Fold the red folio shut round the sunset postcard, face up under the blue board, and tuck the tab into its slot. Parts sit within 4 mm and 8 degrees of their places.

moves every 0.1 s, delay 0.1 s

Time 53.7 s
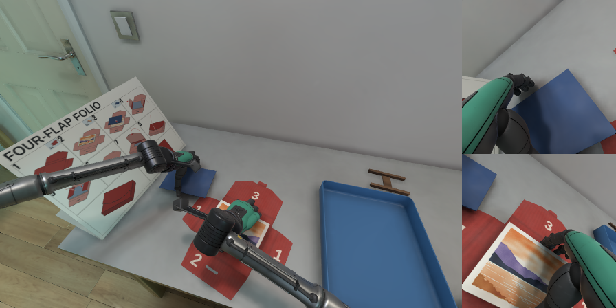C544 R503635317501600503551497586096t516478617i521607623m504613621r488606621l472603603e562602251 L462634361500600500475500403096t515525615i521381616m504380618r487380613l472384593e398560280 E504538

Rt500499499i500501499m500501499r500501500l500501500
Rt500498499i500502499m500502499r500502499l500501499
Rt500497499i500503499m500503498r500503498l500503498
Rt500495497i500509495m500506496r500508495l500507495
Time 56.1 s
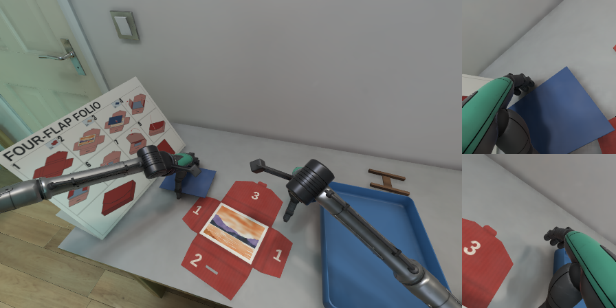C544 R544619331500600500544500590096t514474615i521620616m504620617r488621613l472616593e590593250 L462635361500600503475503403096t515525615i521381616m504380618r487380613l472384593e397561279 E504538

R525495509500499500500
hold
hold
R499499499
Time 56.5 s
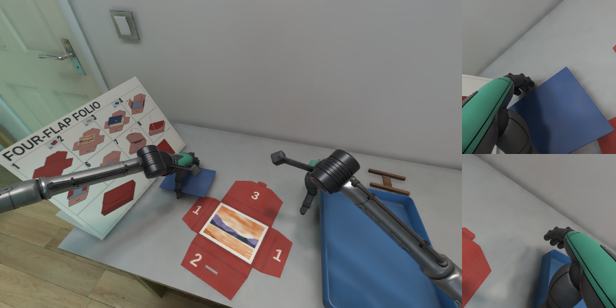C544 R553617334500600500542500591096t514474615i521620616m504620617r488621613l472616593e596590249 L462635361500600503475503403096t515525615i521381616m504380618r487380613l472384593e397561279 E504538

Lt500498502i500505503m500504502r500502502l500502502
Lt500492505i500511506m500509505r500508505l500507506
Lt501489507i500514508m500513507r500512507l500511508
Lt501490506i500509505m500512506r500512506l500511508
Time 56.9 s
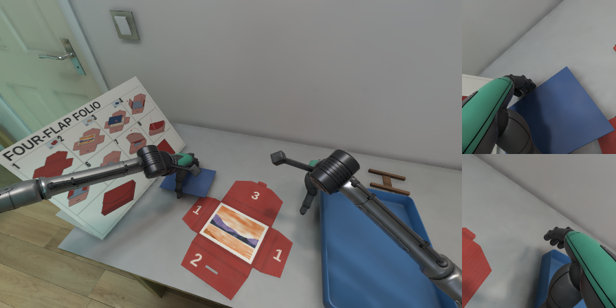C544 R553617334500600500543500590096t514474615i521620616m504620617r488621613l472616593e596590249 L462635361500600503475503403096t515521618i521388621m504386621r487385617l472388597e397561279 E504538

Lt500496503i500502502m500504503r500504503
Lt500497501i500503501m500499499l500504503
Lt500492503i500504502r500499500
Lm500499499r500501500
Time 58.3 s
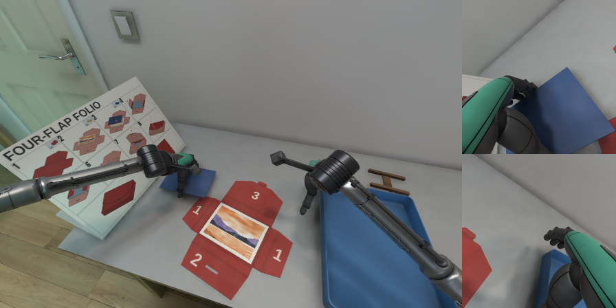C544 R553617334500600500543500590096t514474615i521620616m504620617r488621613l472616593e596590249 L462634361500600503475503403096t515518621i521390622m504390623r487391620l472398604e397561279 E504538

L500490500
L500486500
L500484500
L500488500
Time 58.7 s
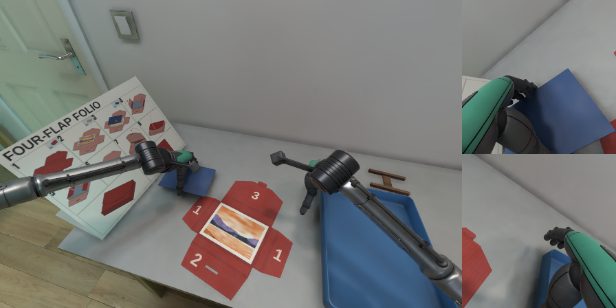C544 R553617334500600500543500590096t514474615i521620616m504620617r488621613l472616593e596590249 L462631361501600503475503403096t515518621i521390622m504390623r487391620l472398604e396559278 E504538

hold
hold
hold
L513497486500502500500
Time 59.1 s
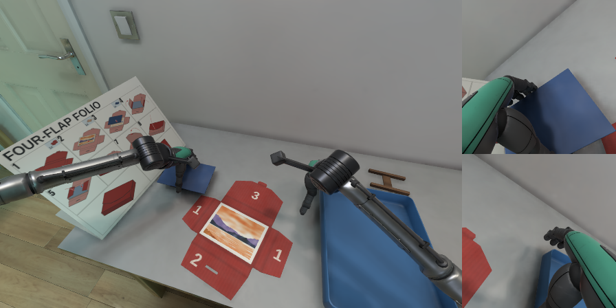C544 R553617334500600500543500590096t514474615i521620616m504620617r488621613l472616593e596590249 L462628361500600503475503403096t515518621i521390622m504390623r487391620l472398604e395558278 E504538

L526493471500504500500e498498498
L533494463500506500500e499500498
L532496463500507500500e501502499
L533500462499507500500e503506500
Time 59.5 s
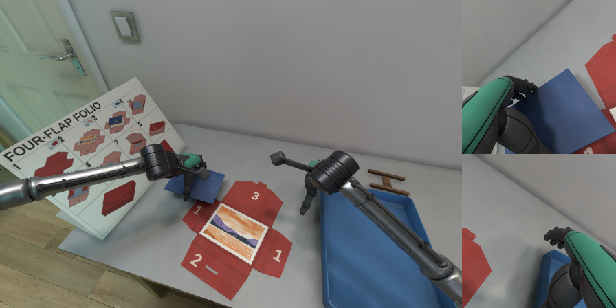C544 R553617335500600500543500590096t514474615i521620616m504620617r488621613l472616593e596590249 L472626350501600504470504405096t515518621i521390622m504390623r487391620l471398604e395559278 E504538

L533500463499507500500e504507502
L532501463500507500500e506508503
L532500464500507499500
L533499463500506499500
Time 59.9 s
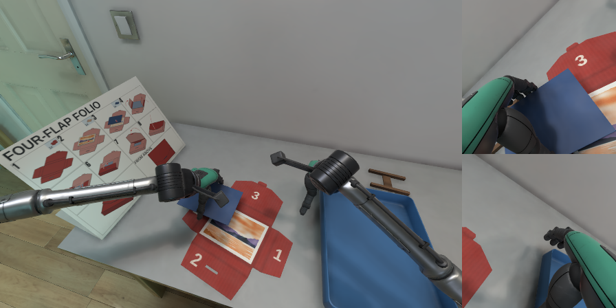C544 R553617334500600500543500590096t514474615i521620616m504620617r488621613l472616593e596590249 L485626335501600504460504408096t515518621i521390622m504390623r487391620l471398604e397561278 E504538

L532500463499506500500
L532500463499506500500
L530500467500506500500
L520500478500504500500
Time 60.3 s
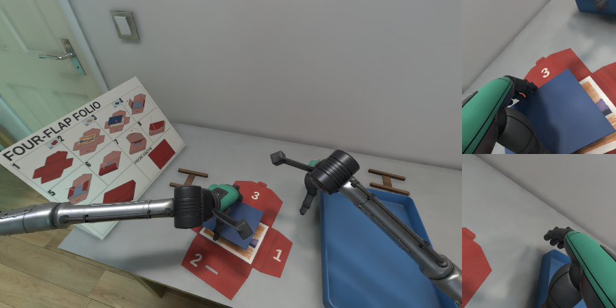C544 R553617334500600500543500590096t514474615i521620616m504620617r488621613l472616593e596590249 L499626320502600503453503412096t515518621i521390622m504390623r487391620l471398604e402566280 E504538

L508500491
hold
hold
hold
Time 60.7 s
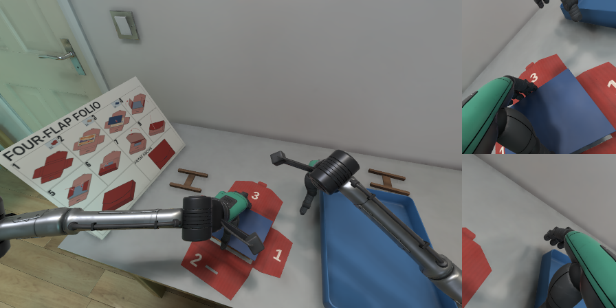C544 R553617334500600500543500590096t514474615i521620616m504620617r488621613l472616593e596590249 L502626316502600503451503413096t515518621i521390622m504390623r487391620l471398604e405568281 E504538

hold
L498509503
L496518505e500502498
L497520504e501503498
L499514502e501503499
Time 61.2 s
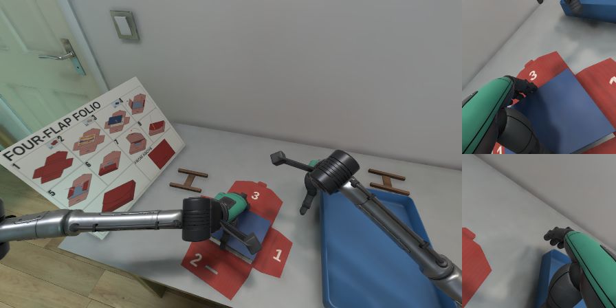C544 R553617334500600500543500590096t514474615i521620616m504620617r488621613l472616593e596590249 L502630317501600503451503413096t515518621i521390622m504390623r487391620l471398604e404569280 E504538

L500508500
hold
L500499500
hold
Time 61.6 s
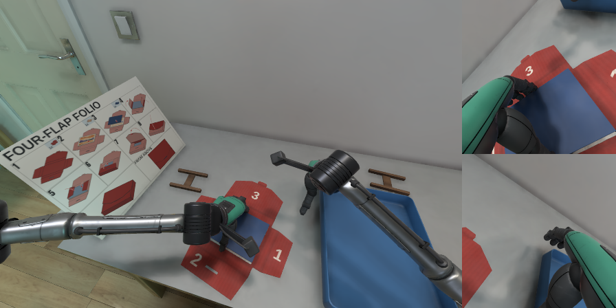C544 R553617334500600500543500590096t514474615i521620616m504620617r488621613l472616593e596590249 L501634318502600503451503413096t515518621i521390622m504390623r487391620l471398604e405570280 E504538

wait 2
Lt500497501i500502501
Lt500501500i500501500r500500501
Li500499499m500499499r500499499l500499499
Lt500501499i500497499m500498499r500498499l500498499
Lt500502499i500493497m500497498r500497498l500497498
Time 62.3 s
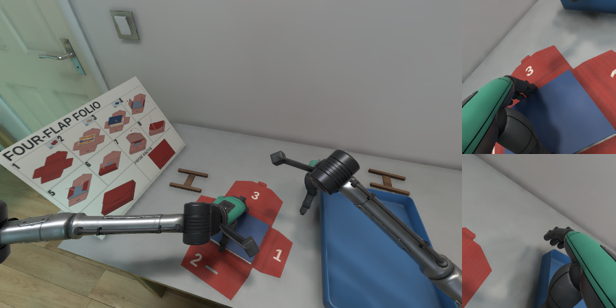C544 R553617334500600500543500590096t514474615i521620616m504620617r488621613l472616593e596590249 L501634318502600503451503413096t515520620i521391623m504390623r487390621l472398604e405570280 E504538

Lt500506496i500492495m500494496r500494496l500493495
Lt500507495i500490493m500489493r500492495l501491493
Lt501506495i500493494m500492495r500492494
Lt499503498m500496498
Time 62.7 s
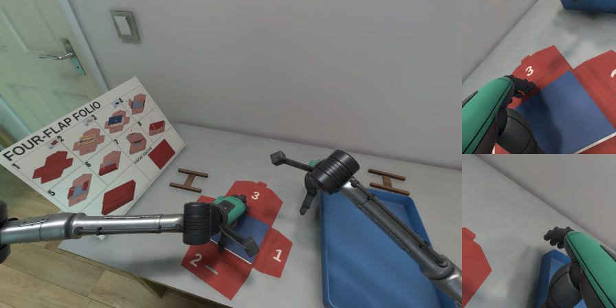C544 R553617334500600500543500590096t514474615i521620616m504620617r488621613l472616593e596590249 L501634318502600503451503413096t515524617i521386620m504383619r487385616l472394601e405570280 E504538

Lt500501499
Li500499499
hold
Ll500496497
Li500501500
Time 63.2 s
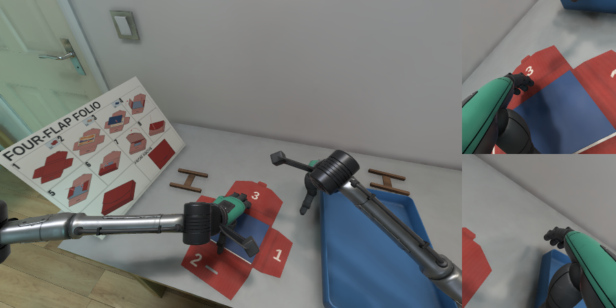C544 R553617334500600500543500590096t514474615i521620616m504620617r488621613l472616593e596590249 L501634318502600503451503413096t515527615i521379615m504379617r487379613l473390598e405570280 E504538

Ll499496497
Ll499496496
hold
L502501497499500501500
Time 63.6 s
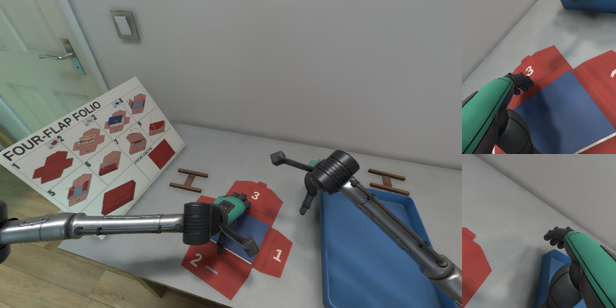C544 R553617334500600500543500590096t514474615i521620616m504620617r488621613l472616593e596590249 L501634318502600503451503413096t515527615i521381615m504379617r487379613l472385594e405570280 E504538

L505503493497501502500
L506504492496501502500
L503503494
L499502496499500501500
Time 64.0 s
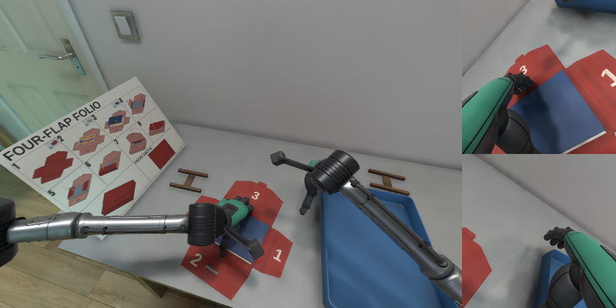C544 R553617334500600500543500590096t514474615i521620616m504620617r488621613l472616593e596590249 L503635316500600499450499413096t515527615i521381615m504379617r487379613l473386595e407571281 E504538

L497501495
L497500496
hold
L501499500
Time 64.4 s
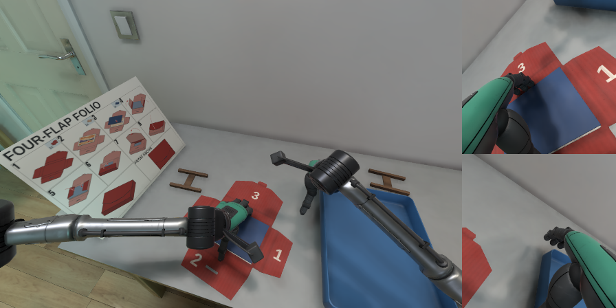C544 R553617334500600500543500590096t514474615i521620616m504620617r488621613l472616593e596590249 L502636314499600499450498413096t515527615i521381615m504379617r487379613l473386595e406571280 E504538

L502498502
L502497503
hold
hold
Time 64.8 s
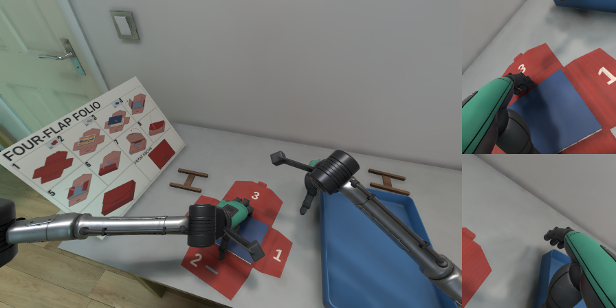C544 R553617334500600500543500590096t514474615i521620616m504620617r488621613l472616593e596590249 L503635315499600499450498414096t515527615i521381615m504379617r487379612l473386595e407571281 E504538

hold
R491506507500499500500 L500488500
R483511513499498501500 L498477498
R478514517499498501500 L491477490502505498500
R478514517499498500500 L484485481504510496500
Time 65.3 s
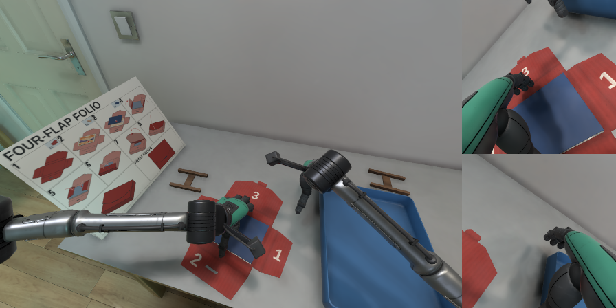C544 R549619337500600499541501591096t514474615i521620616m504620617r488621613l472616593e593591251 L502630315499600499450499413096t515527615i521381615m504379617r487379612l473386595e406569281 E504538

R478514516499498500500 L478490475505513495500
R480512515499498500500 L479493475504513496500e467482476
R488507510 L486496483502509497500e479486485
R495503504
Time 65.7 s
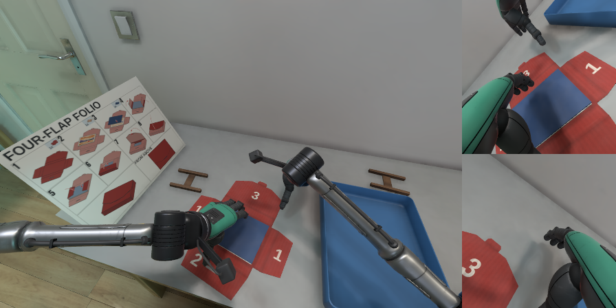C544 R541625344500600497539503592096t514474615i521620616m504620617r488621613l472616593e585592257 L495626306505600505437507423096t515527615i521381615m504379617r487379612l472385594e394564273 E504538

L500500499500500500500
hold
hold
hold
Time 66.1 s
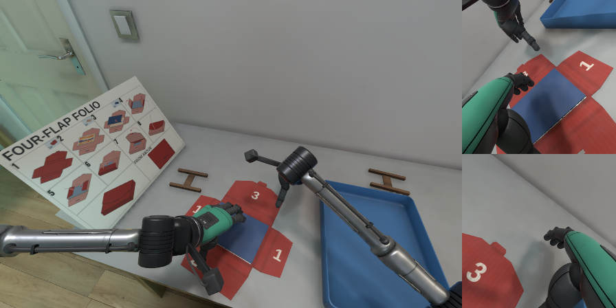C544 R539626344500600497539503592096t514474615i521620616m504620617r488621613l472616593e584592258 L494625304506600506435508425096t515527615i521381615m504379617r487379612l472385594e391562271 E504538

Lt500498501i499502501m500508501r500501501
Lt500494504i497506505m500535501r500520505l499503503
Lt502490506i495511507m501566481r501562494l502534512
Lt499488507i495512507m502564462r502575467l506568496
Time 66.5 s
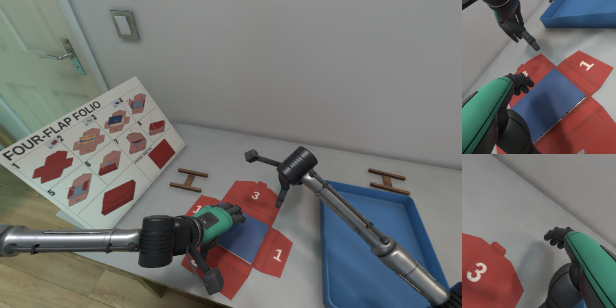C544 R539625344500600498539502592096t514474615i521620616m504620617r488621613l472616593e584592258 L494625304506600506435508425096t515525616i520382617m504391619r487384614l472386595e391562271 E504538

Lt501491505i497509504m502539462r503555450l507569465
Lm501513477r501521464l503541456
Lt500497501l501509470
Lt499499500m500501494r501500498l501500492
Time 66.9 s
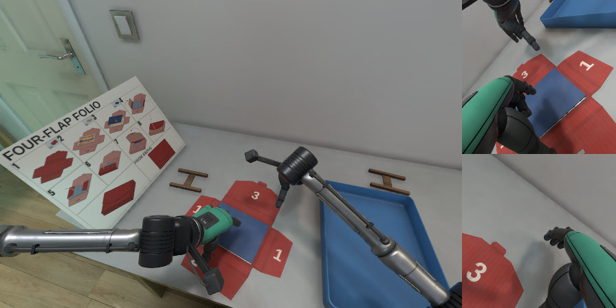C544 R539625344500600497539502592096t514474615i521620616m504620617r488621613l472616593e584592258 L494625305506600506435508425074t516513623i515394623m506455580r490460572l478462571e391562272 E504538

Lr501500498l501500498
Rt501501501i499498501m500493502r500498501 Ll501500498
Rt502504504i497493505m500467501r499482504l500493506 Lr500500498l500499497
Rt501509507i496489507m501435481r500438494l502462514 Lr500500498
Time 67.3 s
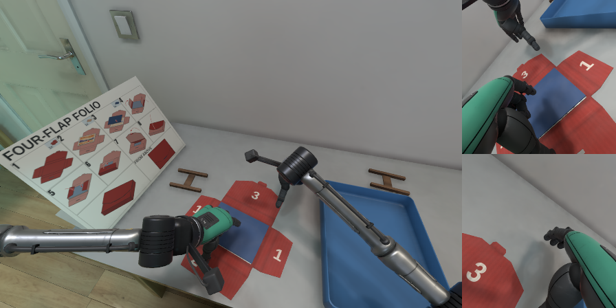C544 R539626344500600497539503592096t515474615i521620616m504619617r488621613l472616593e584592258 L494625305506600506435508425072t515512623i515394624m506456574r490460569l479462562e391562271 E504538

Rt498512507i496488507m502435461r502425467l506431497 Lr500500498
Rt500510505i497491504m503460462r503444451l507433465 Lr500500498
Rt500506503m502487477r502478463l504461456
Rl501492470
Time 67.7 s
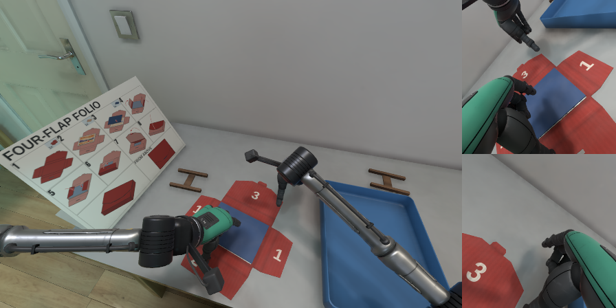C544 R539626344500600497539503592077t514485622i516607623m506547585r489544585l477548592e584592258 L494625305506600506435508425072t515512623i515394624m506456574r490460567l478461560e391562272 E504538

Rm500499495l500500488
Rm500499496r501500498
R499500501t500504501i500497501r500501496 L499500499500501500500t500491502i500509502
R496501503t500509502i500492502r500501496l501500499 L496502496500502499500t500485502i500514502
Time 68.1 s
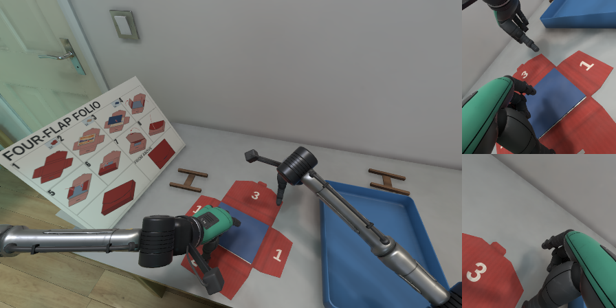C544 R539625344500600497539503592072t515488623i515606624m506544575r490539570l478539561e584592258 L494625305506600506435508425072t515512623i515394624m506456574r490460567l478461560e391562272 E504538

R492502506500499501500t500511501i500489501 L493503493501503499500t500484499i500516497
R490503508t500512500i500488500 L491504490502504499500t500488494i500512493
R489504508t500510496i500489494 L492504490502504499500t500490488i500510488
R489504508499499500500t500510490i500487486 L492504490501504498500t500495493i500504493
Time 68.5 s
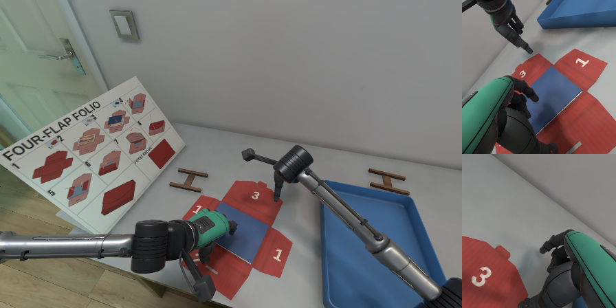C544 R537626347499600497538503592054t516500625i515594625m506543574r490540566l479539560e582592260 L492626302507600507432510427046t515495622i515413622m506456574r490460567l478461560e389561268 E504538

R490503508499498500500t500512483i500488483 L492503490501504498500t500497494i500504493
R490503508t500509486i501490488 L492503491501504498500t500497497i500501499r500500499
R490505507500499501500t501510491i501497495 L492503492501504499500i500502499m500500498r500500498l501500498
R490505508t500504497i500497499 L493503492502504499500t500499499m500501500r500500499l501500500
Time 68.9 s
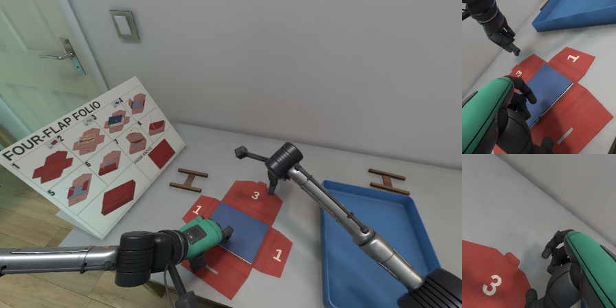C544 R532628350499600496536504593031t516514610i516577608m506543574r490540566l479539560e578592263 L489628298510599508428513432036t515489613i515419613m506456574r490460566l478461560e385559263 E504538

R491506508500499500500t500503499i500497500 L493503492502504499500t500499500i500501499m500500499r500500499l500500499
R491507507500499500500t500500499i500499500 L493504492501504499500m500500499r500500498l500500499
R492509506t500501499i500499499m500500498r500500498l500500499 L492504491501503499500t499500500i500499500m500500501r500500501l500500501
R493510505500499500500t500501500i500499500m500501500r500499500l500501500 L492505491501503498500t500499499i500501500m500501500r500499500l500500499
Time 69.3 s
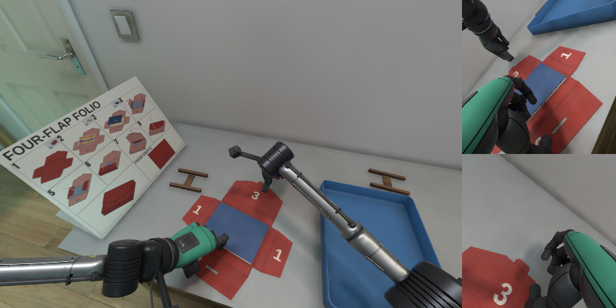C544 R529631353498600496535505594025t516519607i516574608m506543574r490540566l479539560e574592265 L486629295512599510424515436034t515487612i515420612m506456573r490460565l479461559e382557259 E504538

R494509504i500498500m500500499r500500499 L493505491501503498500m500500499r500499499
R497505503500499501500m500500499r500500499l500500499 L496503495i500501500m500500498l500500498
Ri500498500m500500498r500501498l500500498 L499501498500501500500t500501498i500498499m500500501r500501501l500500501
Ri500499500m500500501r500500501l500499500 L500500500t500500499i500499500m500500501r500501501l500500501
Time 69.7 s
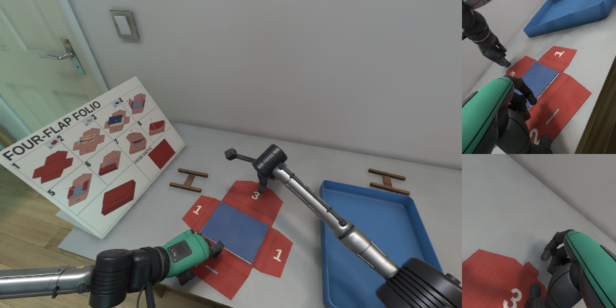C544 R526634355498600495534505594023t516520607i517573607m506544573r490540565l479540559e571592266 L483631292514598511422517439032t515486612i515421612m506457572r490459564l479461558e380556256 E504538

R500500500t500501500i500499500m500499500r500501500l501500500 Li500500499m500500499r499500500l501500500
R500501500499500500500i500501500m500500502r500500502l501500501 L500502500t500501499i500500498m500500501r500500501l501500501
R499508498498500500500l500500501 L500510501
R499514497496500500500l500500501 L500517502l500500501
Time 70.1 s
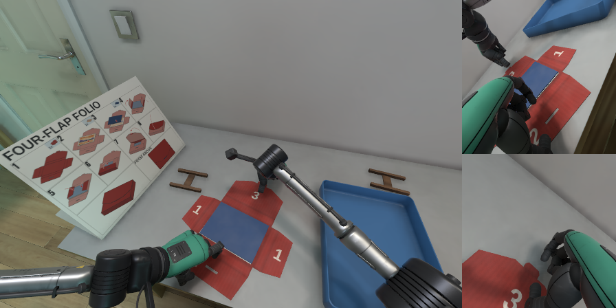C544 R526635355497600495534506594022t516521607i517572607m506543573r490541565l479539559e571592266 L483632292514599510422517440033t515486610i515420611m506457572r490460565l479461558e380556256 E504538

R499514497495500501500 L500516503
R498508498496500502500 L501509503
R498503496 L502503503
R497501494500500500500 L503501503
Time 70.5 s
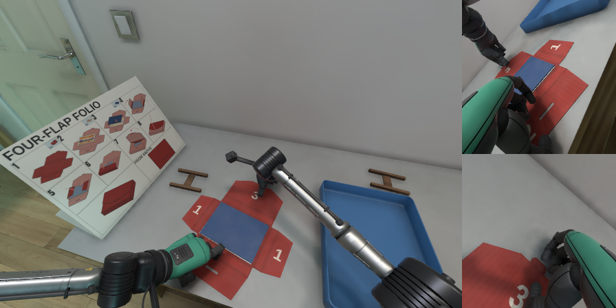C544 R526639354496599489534511593022t516521607i517572607m506544574r490540566l479539560e570592266 L483637293514599510422517440034t515487609i515420610m506457574r490460566l479461559e381559256 E504538

R498502494505501497500e504501495 L503500503
R498503495510501496500 L502500503
R498503496514500495500i500497500 Lt500498500
R498502496516499494500
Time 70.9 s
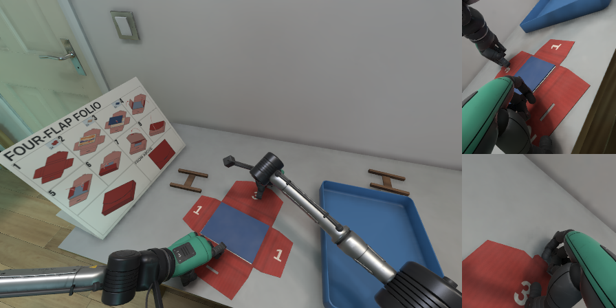C544 R525640353499600496535504594024t516521607i516575608m506544574r490540566l479539560e571593264 L484638294514599510422517439035t516488610i515420610m506457574r490460566l479461559e382559258 E504538

R498500497514499495500t501501500i501498499
R498500497510500496500m500500499r500500499l500500499 Lt500497499
R498500496
R498500496501500499500m500500498r500500498
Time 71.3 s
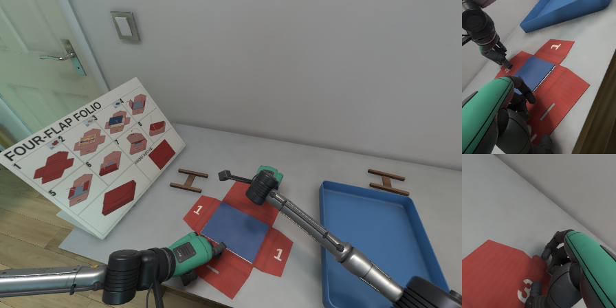C544 R525639353505599515534484593021t516523606i517574607m506544574r490540566l479539559e573595260 L484638294514599510422517439034t516487610i515420610m506457574r490460566l479461559e382559258 E504538

R498500496496500501500i499500500 L500500501
R497499495493500503500 Lt499499500
R497499496490500504500
R497500496489500504500t500498500i500498500m500500502r500500502l501500501 Lt499500500
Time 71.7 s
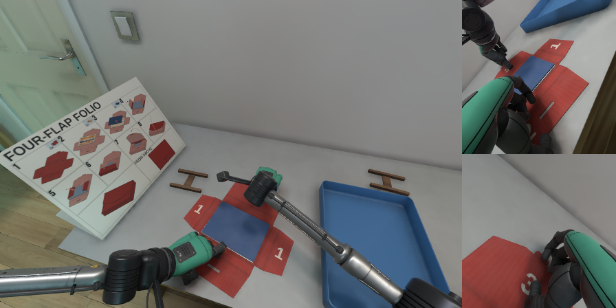C544 R524639350504599511534489593021t517523606i516574607m506544572r490540564l478539559e573596260 L484638294514599510422517440033t516486609i515420610m506457574r490460566l479461559e382560258 E504538

R498501497489500504500t500499500 Lt499501500
R499502497490500504500
R500501499493500503500
R500498500 L500499499
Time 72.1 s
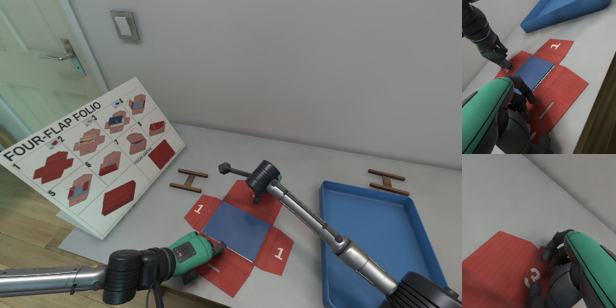C544 R523640349499600496534505594022t517522606i517572607m506544574r490540566l479539560e571595262 L484638294514599510422517440033t515486609i515420610m506457574r490460566l479461559e382560258 E504538

R500494500495500501500i500500501 L499499498
R500488501493500502500 L499500498
R501484502492500503500 L499500498
R502484505493500503500 L499500498
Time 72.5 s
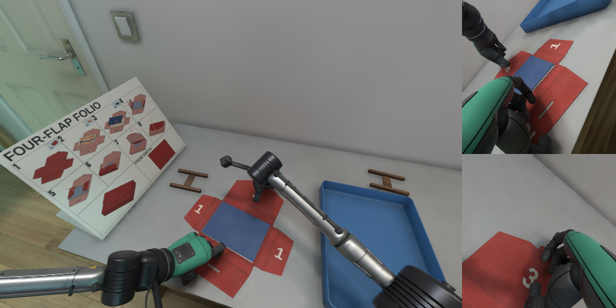C544 R522637348496599488534513593022t517522606i517572608m506544574r490540566l479539560e570593264 L484638294514599510422517440033t515486609i515420610m506457574r490460566l479461559e382559257 E504538

R505490514495500502500
R506497521497500501500
R505501516 L500500499
R502500506
